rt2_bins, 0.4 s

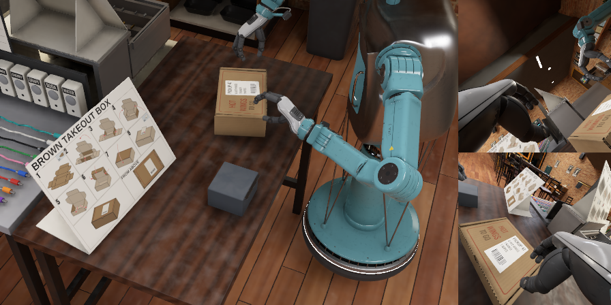R 491 -107 939, -10 19 -98, 93 36 -3, 43, tips 15 18 125, 21 76 126, 4 76 125. L 441 187 954, 79 -42 -44, -39 21 -90, 49, tips 14 -15 125, 21 -79 125, 4 -79 125. Base. Camera 467 1506 2078, 4 -71 -71, -100 -7 2

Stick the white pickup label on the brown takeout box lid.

0 126 83 136 133 140 129 118 128 125 128 128 131 128 128 131 128 128 128 128 128 128 128 125 128 128 128 128 128 128 128 128 128 128 128 128
